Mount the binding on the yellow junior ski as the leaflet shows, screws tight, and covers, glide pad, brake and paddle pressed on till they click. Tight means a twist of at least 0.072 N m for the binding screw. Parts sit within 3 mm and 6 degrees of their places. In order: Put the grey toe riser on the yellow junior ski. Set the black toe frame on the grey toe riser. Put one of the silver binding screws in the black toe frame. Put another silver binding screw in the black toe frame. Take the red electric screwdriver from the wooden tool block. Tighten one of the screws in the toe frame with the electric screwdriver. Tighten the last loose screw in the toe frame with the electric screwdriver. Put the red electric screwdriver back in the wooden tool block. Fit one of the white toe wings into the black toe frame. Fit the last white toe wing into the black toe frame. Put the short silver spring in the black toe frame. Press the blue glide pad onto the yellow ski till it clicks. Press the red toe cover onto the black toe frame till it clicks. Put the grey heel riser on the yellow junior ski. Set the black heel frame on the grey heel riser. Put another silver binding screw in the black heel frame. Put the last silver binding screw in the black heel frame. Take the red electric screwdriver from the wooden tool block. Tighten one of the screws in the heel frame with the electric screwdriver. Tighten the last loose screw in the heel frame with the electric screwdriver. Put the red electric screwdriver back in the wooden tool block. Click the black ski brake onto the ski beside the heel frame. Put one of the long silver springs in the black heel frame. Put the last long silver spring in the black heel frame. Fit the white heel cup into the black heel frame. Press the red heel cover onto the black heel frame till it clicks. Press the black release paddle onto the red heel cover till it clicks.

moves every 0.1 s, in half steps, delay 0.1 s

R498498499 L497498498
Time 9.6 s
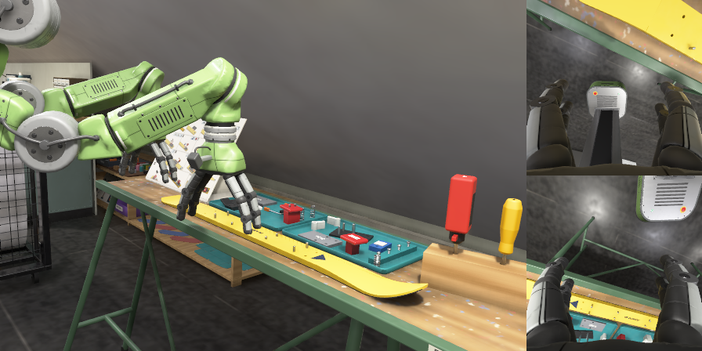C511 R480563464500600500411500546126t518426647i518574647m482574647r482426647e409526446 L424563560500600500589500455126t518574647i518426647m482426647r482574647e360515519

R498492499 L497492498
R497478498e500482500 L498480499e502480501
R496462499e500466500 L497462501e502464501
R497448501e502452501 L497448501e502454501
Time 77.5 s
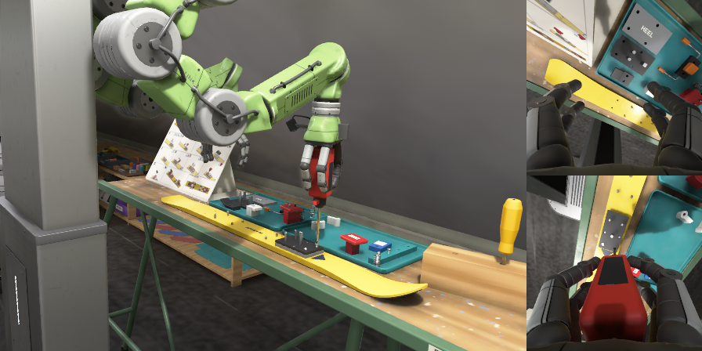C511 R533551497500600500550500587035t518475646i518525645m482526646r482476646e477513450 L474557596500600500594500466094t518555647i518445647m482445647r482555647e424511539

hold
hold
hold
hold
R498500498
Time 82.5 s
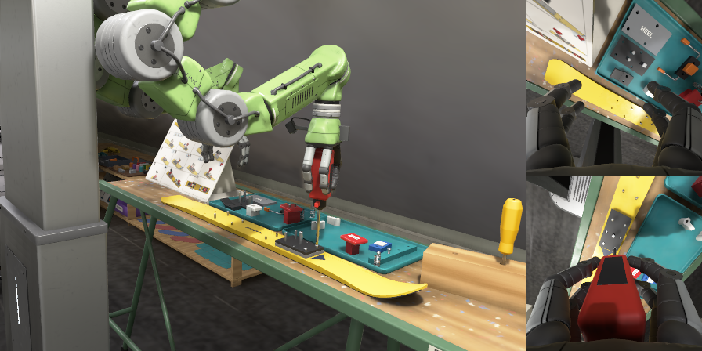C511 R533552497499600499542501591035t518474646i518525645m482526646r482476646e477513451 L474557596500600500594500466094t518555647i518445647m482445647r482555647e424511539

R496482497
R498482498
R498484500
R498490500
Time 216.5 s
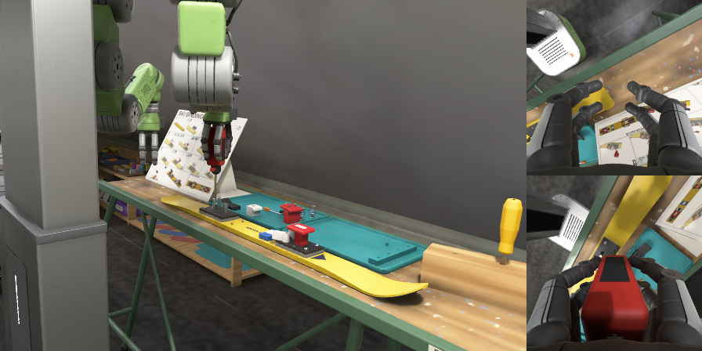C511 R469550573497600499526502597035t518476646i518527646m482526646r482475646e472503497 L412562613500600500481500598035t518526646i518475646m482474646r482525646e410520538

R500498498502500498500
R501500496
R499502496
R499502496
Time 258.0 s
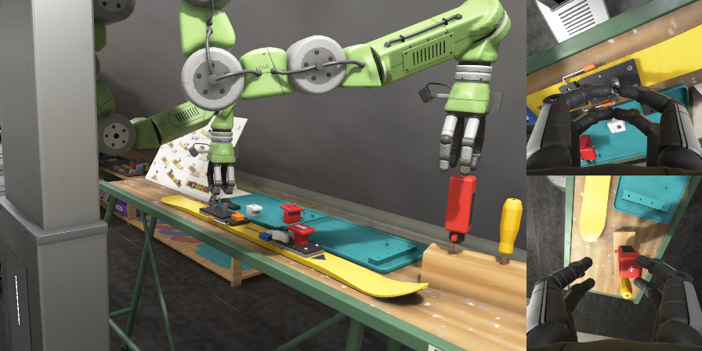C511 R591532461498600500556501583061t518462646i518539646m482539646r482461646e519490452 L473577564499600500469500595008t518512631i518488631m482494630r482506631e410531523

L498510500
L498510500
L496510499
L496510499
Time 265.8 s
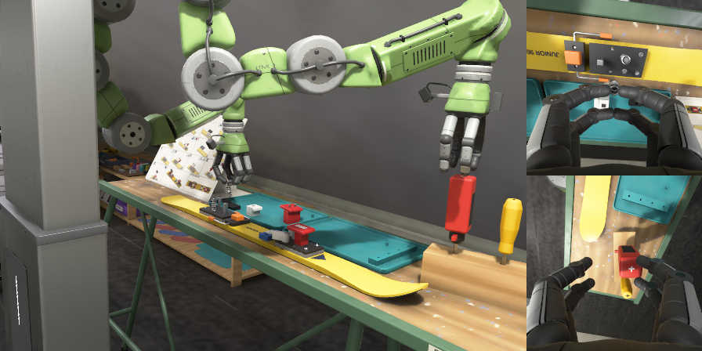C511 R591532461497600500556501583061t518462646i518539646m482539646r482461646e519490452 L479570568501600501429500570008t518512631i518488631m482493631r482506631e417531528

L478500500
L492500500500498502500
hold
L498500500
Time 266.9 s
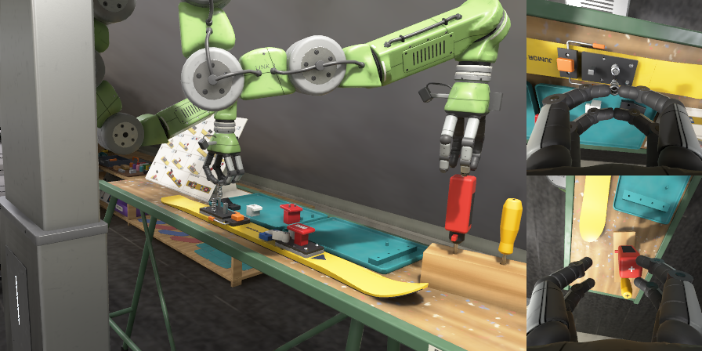C511 R591532461498600500556501583061t518462646i518539646m482539646r482461646e519490452 L474570568499600500426499567008t518512631i518488631m482493631r482506631e414531526

hold
L498500500495500507500
L500500502488500512500
L501502504485500514500
L501504504487500514500
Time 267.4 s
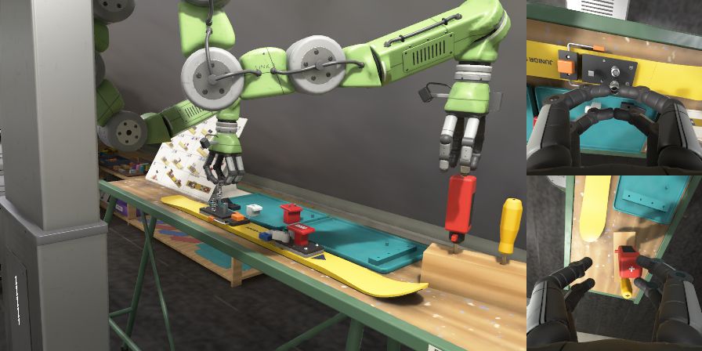C511 R591532461498600500556501583061t518462646i518539646m482539646r482461646e519490452 L474571568495600496426499567008t518512631i518488631m482493631r482506631e417529528

Le516464513
L498500500497500504500
hold
Le496482497
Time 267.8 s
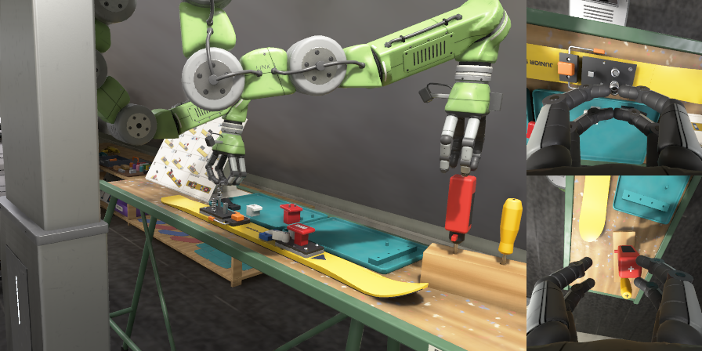C511 R592532461498600500556501583061t518462646i518539646m482539646r482461646e519490452 L475571569488599490426498567008t518512631i518488631m482493631r482506631e421526531

hold
hold
L498500500
hold
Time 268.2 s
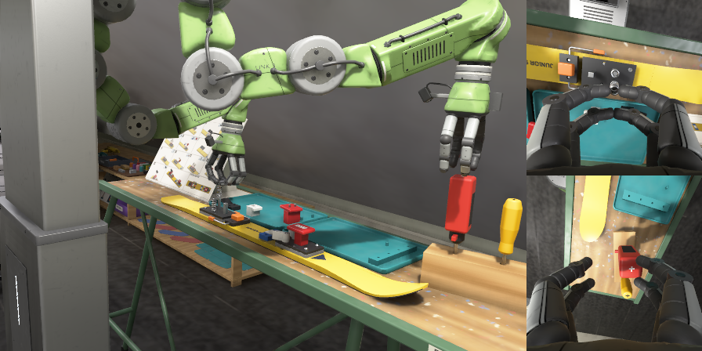C511 R591532461498600500556501583061t518462646i518539646m482539646r482461646e519490452 L475571569488599490426498567008t518512631i518488631m482493631r482506631e421526531

L498500500500500498500
L498502500
L498504500
L498508500
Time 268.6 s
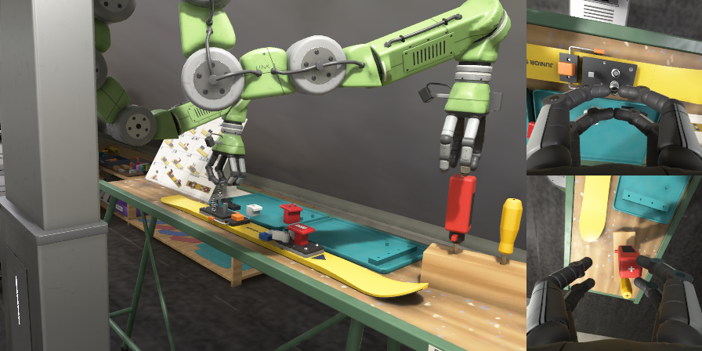C511 R591532461498600500556501583061t518462646i518539646m482539646r482461646e519490452 L475572568489599490426498567008t518512631i518488631m482493631r482506631e420526531

L498508500
L498508502
L498508502
L498508500
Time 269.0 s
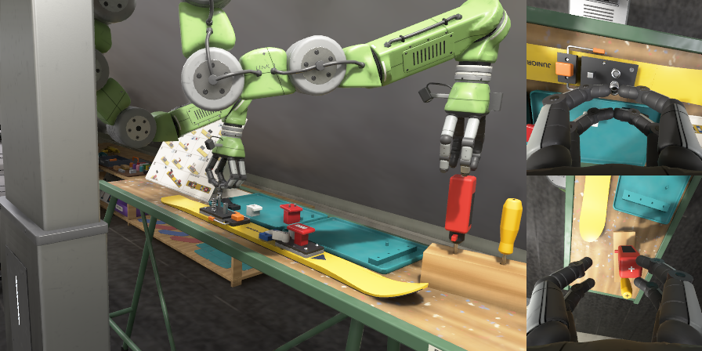C511 R591532461498600500556501583061t518462646i518539646m482539646r482461646e519490452 L475574569489599490426498567008t518512631i518488631m482493631r482506631e420527531

L498508500
L498508500
L496508499
L496508499
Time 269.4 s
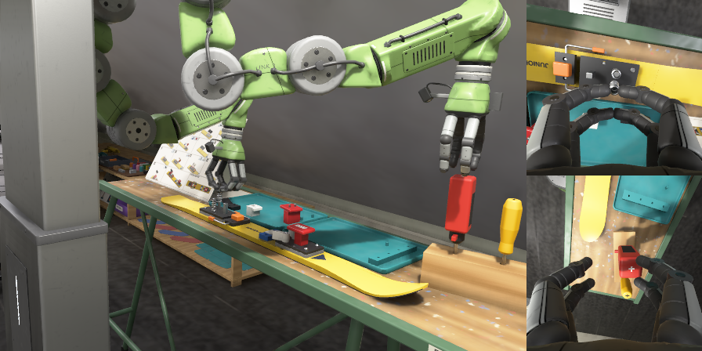C511 R591532461498600500556501583061t518462646i518539646m482539646r482461646e519490452 L475576568489599490426498567008t518512631i518488631m482493631r482506631e420529531

L498508500
L498508500
L498508500
L498510502
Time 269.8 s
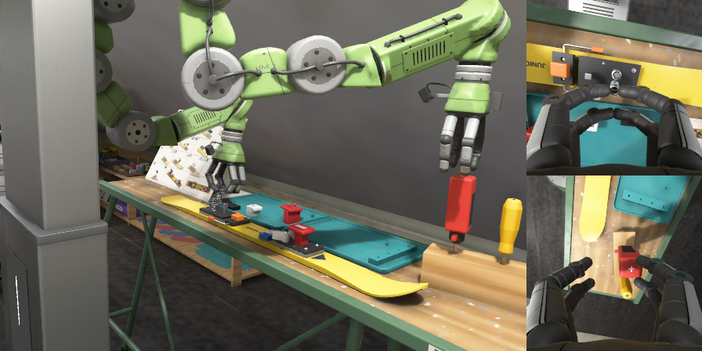C511 R591532461498600500556501583061t518462646i518539646m482539646r482461646e519490452 L475577568489599490426498567008t518512631i518488631m482493631r482506631e420530530

L498510502
L498510500
L498510500
L498510500
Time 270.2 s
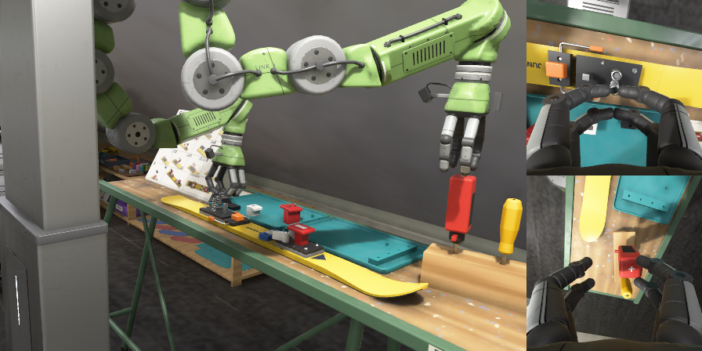C511 R591532461498600500556501583061t518462646i518539646m482539646r482461646e519490452 L475580569489599490426498567008t518512631i518488631m482493631r482506631e420531530

L498510500
hold
hold
hold
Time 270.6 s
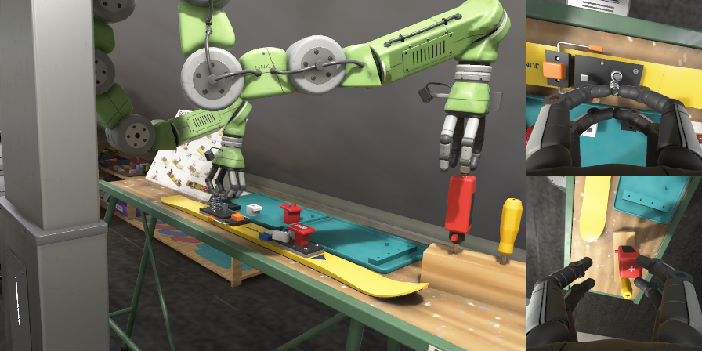C511 R591532461498600500556501583061t518462646i518539646m482539646r482461646e519490452 L475581569489599490426498567008t518512630i518488630m482493631r482506631e420532530

Lt500498500i500503499m500503499r500497499
L498500500t500499500i500501500m500501500r500499500
Lt500501500i500499500m500499500r500501500
L496498499t500502500i500498500r500501500
Lt500503500i500497500m500498499r500502499
L498496500t500505500i500495500m500493499r500507499
L498488500t500507500i500492500m500488500r500512500
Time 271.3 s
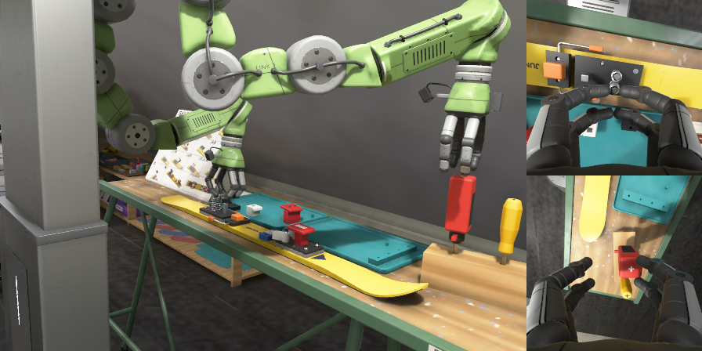C511 R591532461498600500556501583061t518462646i518539646m482539646r482461646e519490452 L475581568489599490426498567011t518514631i518486631m482492631r482507631e420532530

L498480500t500504500i500495500m500490500r500511500
L498478500
L496480499
Re502502500 Le502484502
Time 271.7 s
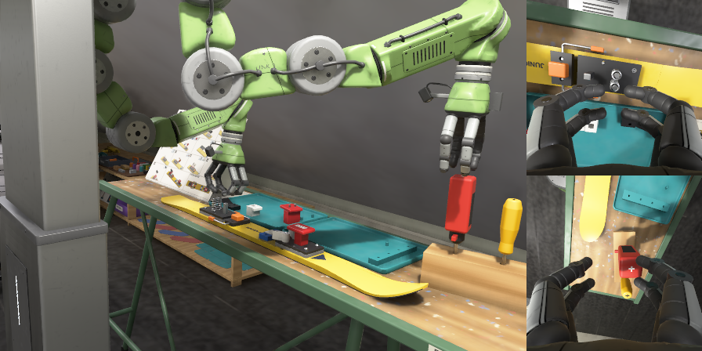C511 R591532461498600500556501583061t518462646i518539646m482539646r482461646e519490452 L475578568489599491426498567023t518519631i518480631m482481631r482518631e420530530

hold
hold
L498500500
hold
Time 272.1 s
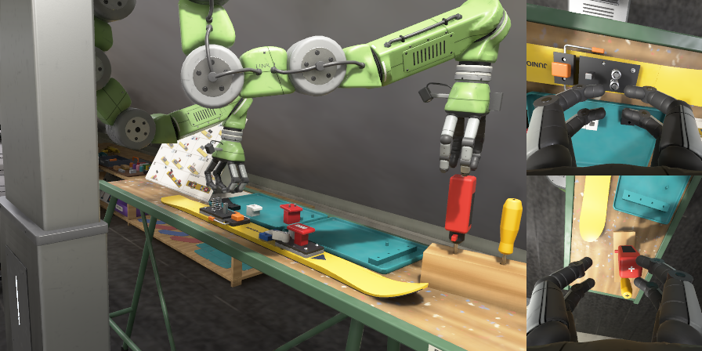C511 R591532461497600500556501583061t518462646i518539646m482539646r482461646e519491452 L475576568489599490426498567023t518519631i518480631m482481631r482519631e420528530

hold
Lt500502502i500498502m500498502r500502502
Lt500513511i500487511m500487511r500513511
Lt500532517i500467517m500467517r500533517
Lt500544514i500458514m500458514r500542514
Lt500536506i500463506m500463506r500537506
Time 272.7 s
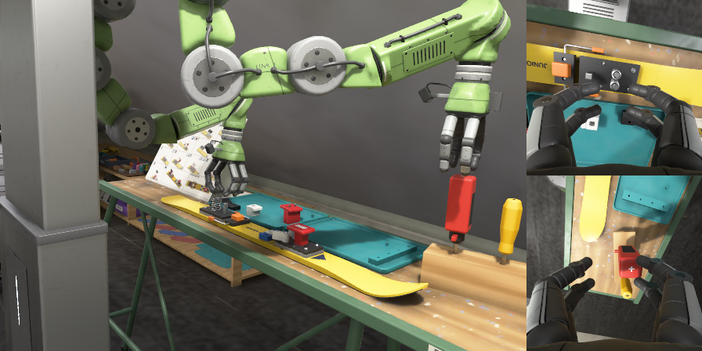C511 R591532461498600500556501583061t518462646i518539646m482539646r482461646e519490452 L475576568489599490426498567050t518533642i518467642m482467642r482533642e420528530

Lt500525499i500475499m500474499r500526499
Li500487498
hold
hold
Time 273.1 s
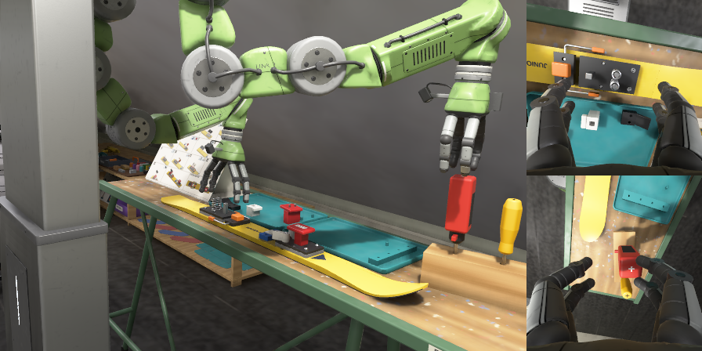C511 R591532461498600500556501583061t518462646i518539646m482539646r482461646e519490452 L475576568489599490426498567126t518573647i518428647m482428647r482572647e420528530

L504494501500514498500t500492500i500506500m500505500r500494500
L512490502500530498500t500487500i500512500m500511500r500488500
L520490502503548496500i500511500m500511500r500488500
L528492503503560494500t500492499i500510499m500510499r500489499
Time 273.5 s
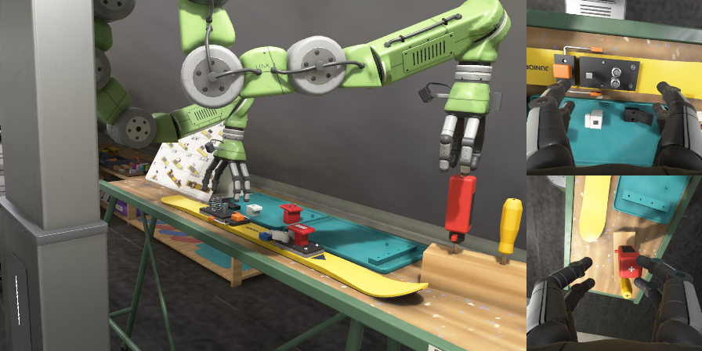C511 R591532461498600500556501583061t518462646i518539646m482539646r482461646e519490452 L476575569489599492433499574118t518567647i518433647m482432647r482567647e421527531

L534494502503574494500t500495500i500511500m500511500r500489500
L540496503501584492500t500495500i500511500m500511500r500489500
L542498504500590492500t500495500i500512500m500512500r500488500
L540500505500590492500t500493500i500511500m500511500r500488500
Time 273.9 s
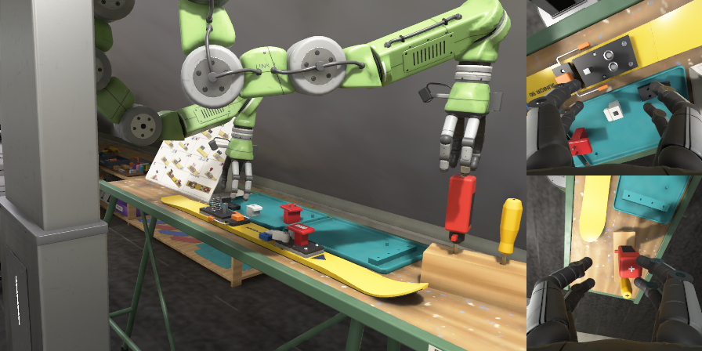C511 R591532461498600500556501583061t518462646i518539646m482539646r482461646e519490452 L484574569490600499479499598095t518558647i518446647m482445647r482553647e424526532

L540500505500590490500t500492500i500511500m500511500r500488500
L540502505498588491500t500492500i500512500m500512500r500488500
L536506503497580493500t500492500i500512500m500512500r500488500
L530506504497566493500t500491500i500512500m500512500r500489500
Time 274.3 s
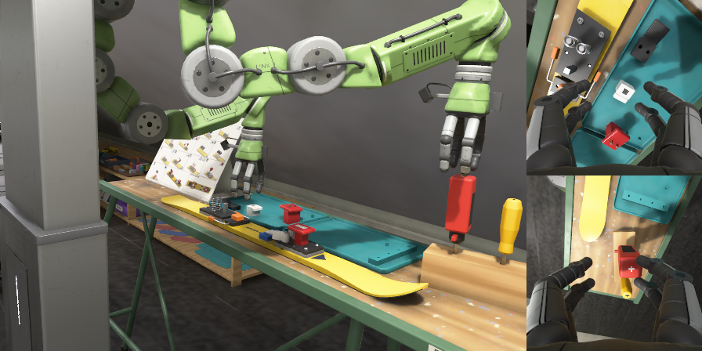C511 R591532461498600500556501583061t518462646i518539646m482539646r482461646e519490452 L493575571496600502542500591073t518548647i518459647m482459647r482539647e428525533

L520510504497550495500t500491500i500505500m500505500r500495500
L514510503497536495500t500490500i500505500m500505500r500495500
L506508501498520498500t500488500m500504500
Lt500498499i500505499m500505499r500495499
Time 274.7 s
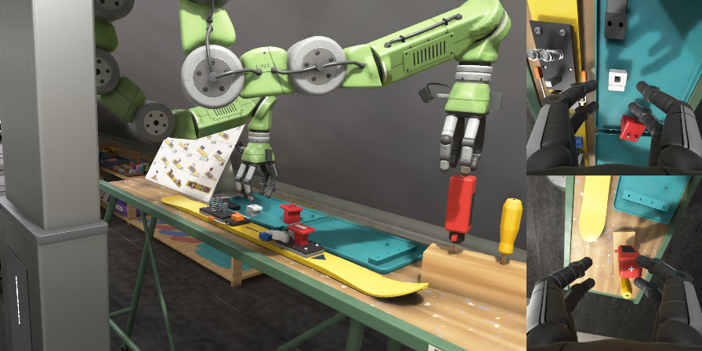C511 R591532461498600500556501583061t518462646i518539646m482539646r482461646e519490452 L499577571499600500574500568052t518537647i518469647m482468647r482530647e431524534

Lt500498499i500507499m500508499r500493499
Lt500499500i500501500m500501500r500499500
L498500500t500494499i500504499m500504499r500497499
L498512500t500499500i500497500m500497500r500504500
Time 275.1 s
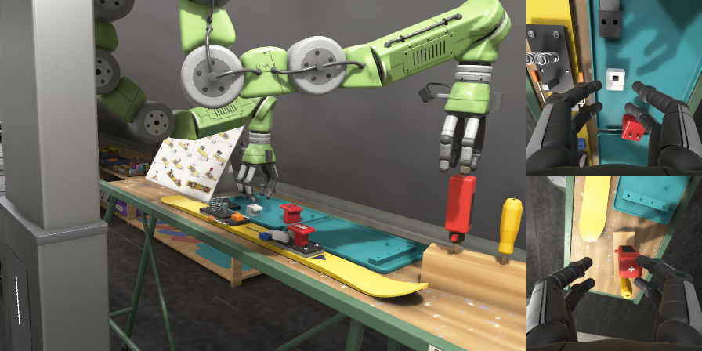C511 R591532461498600500556501583061t518462646i518539646m482539646r482461646e519490452 L499577571500600500576500565041t518532646i518475646m482475646r482524646e431524535

L496524501t500498500
L496534501i500497501
L496536501500502498500
L498532500
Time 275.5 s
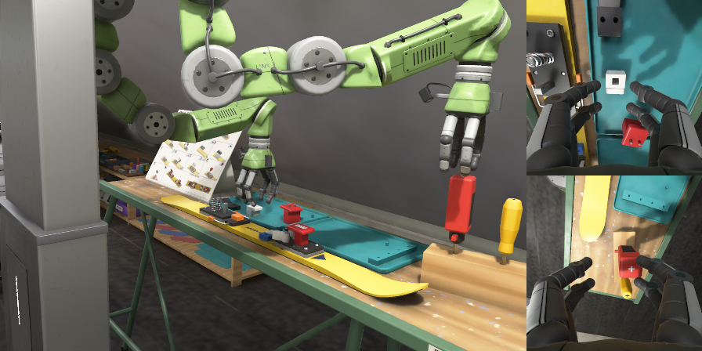C511 R591532461498600500556501583061t518462646i518539646m482539646r482461646e519490452 L499582571500600500576500565040t518529646i518473646m482473646r482528646e431525534

L498524500
L498512500
hold
hold
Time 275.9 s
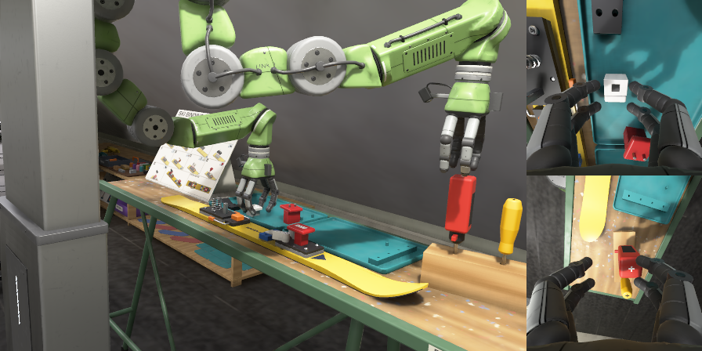C511 R591532461498600500556501583061t518462646i518539646m482539646r482461646e519490452 L499587571500600500576500565040t518528646i518472647m482472646r482528646e431527534

Lt500498501i500503500m500502501r500498501
Lt500496501i500505500m500504501r500496501
Lt500495500i500505500
Lt500494500i500505500m500506500r500495500
Lt500493500i500505500m500506500r500494500
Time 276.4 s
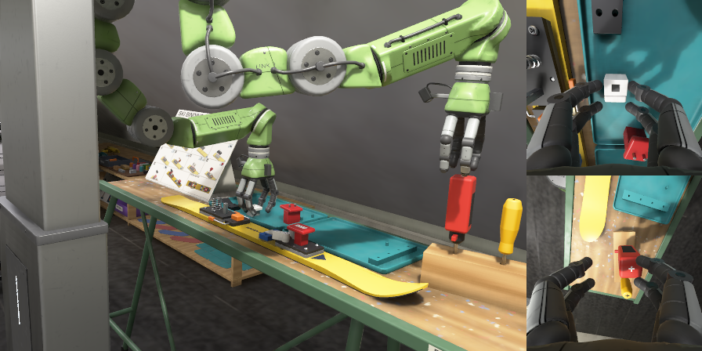C511 R591532461498600500556501583061t518462646i518539646m482539646r482461646e519490452 L499587571500600501576499565033t518525647i518476647m482475647r482525647e431527534

Lt500499500i500505500m500506500r500494500
Li500501500m500506500r500494500
Lm500506500r500494500
Li500500499m500506499r500494499
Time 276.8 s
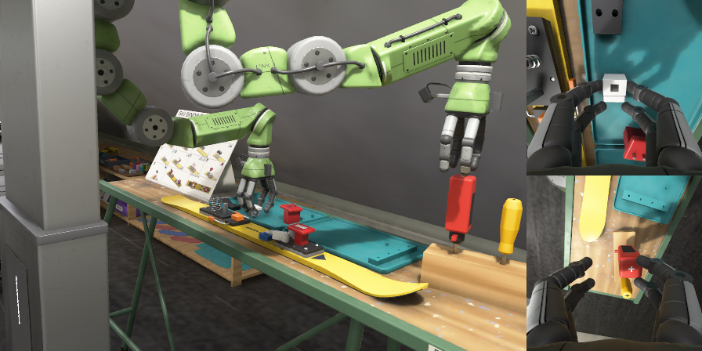C511 R591532461498600500556501583061t518462646i518539646m482539646r482461646e519490452 L499587571500600501576499565030t518523647i518478647m482482647r482519647e431527534

Lm500506499r500494499
Lm500506500r500495500
Lr500496500
Lm500505500r500496500
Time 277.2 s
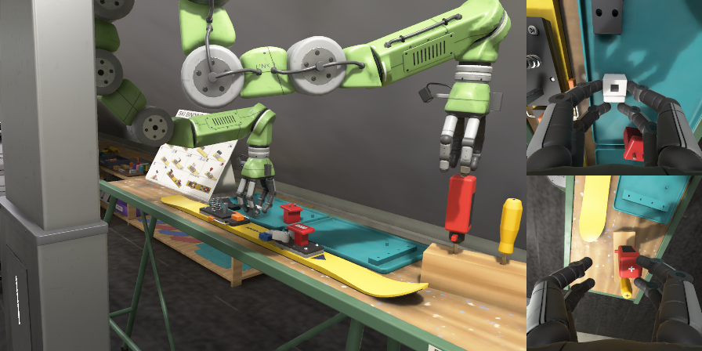C511 R591532461498600500556501583061t518462646i518539646m482539646r482461646e519490452 L499587571500600501576499565031t518523647i518477647m482488646r482512646e431527534

Lm500506500r500495500
Lr500495500
Lr500495500
Lt500493498i500507498m500507497r500494497
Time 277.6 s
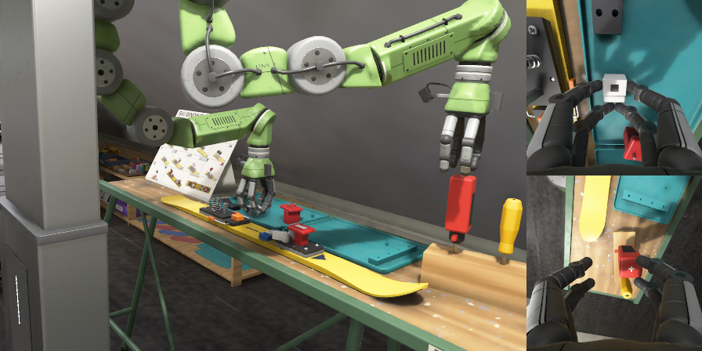C511 R591532461498600500556501583061t518462646i518539646m482539646r482461646e519490452 L499587571500600501576499565031t518523647i518477647m482494647r482508647e431527534

Lt500488496i500515495m500514492r500487493
Lt500484494i500521492m500520488r500482489
L496494499t500486495m500519489
L496486499t500486495i500521492r500482490
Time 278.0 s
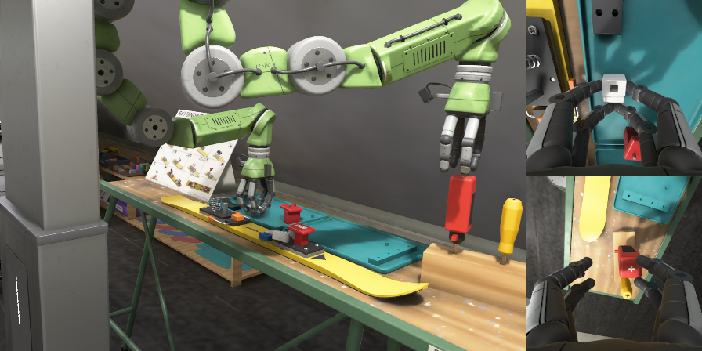C511 R591532461498600500556501583061t518462646i518539646m482539646r482461646e519490452 L499587571500600501576499565027t518521646i518478646m482495646r482506646e431527534

L498482500r500482491
L498482500
L493480495
L486472489
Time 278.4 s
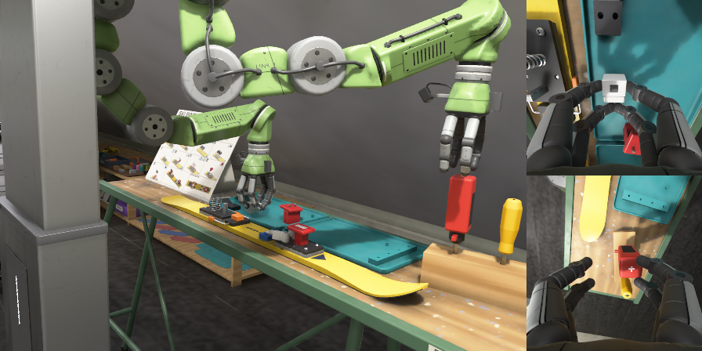C511 R591532461498600500556501583061t518462646i518539646m482539646r482461646e519490452 L499584571501600501576499565027t518521646i518478646m482496646r482506646e431526534

L474462477
L460456464
L446456449
L438460439
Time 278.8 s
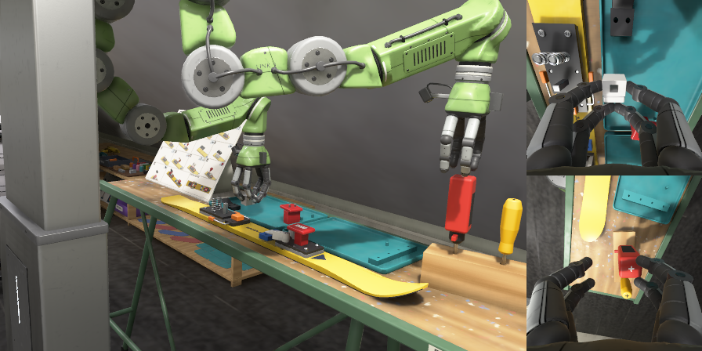C511 R592532461497600500556501583061t518462646i518539646m482539646r482461646e519490452 L494577567501600501576499565027t518521646i518478646m482496646r482506646e425526531

L441474444
L452488454
L466502467
L476508477
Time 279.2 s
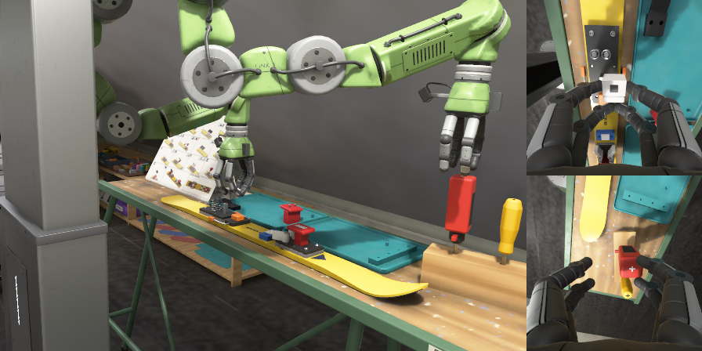C511 R591532460498600500556501583061t518462646i518539646m482539646r482461646e519490452 L483571556501600501576498565027t518521646i518478646m482496646r482506646e413525524

L486506489
hold
hold
L498500500498500502500
